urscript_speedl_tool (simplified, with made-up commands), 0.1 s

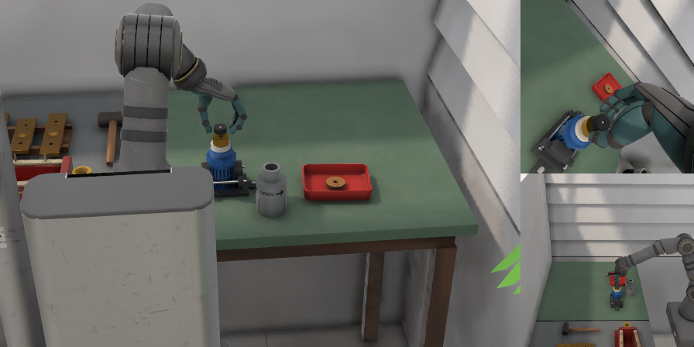R -79 798 1430, 0 100 0, 100 0 10, 31, tips 13 17 105, 20 61 105, 5 61 105. Base. Camera 935, 0 53 85, 100 1 0

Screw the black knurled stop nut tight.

speedl(in_tool([0.000, 0.000, 0.000, 0.00, -0.03, -1.88]), a=5)
rq_move(155)
set_thumb([0.000, 0.000, 0.000])
set_index([0.000, 0.000, 0.000])
set_middle([0.000, 0.000, 0.000])
set_base([0.000, 0.000, 0.00])
